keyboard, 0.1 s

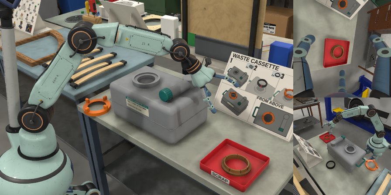R 238 651 1072, 60 80 -6, 37 -34 -86, 140, tips 0 -78 147, 67 39 147, -67 39 147. Base. Camera 1670, -4 51 86, 100 7 0

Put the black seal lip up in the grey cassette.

> a12 r13 w22 q3
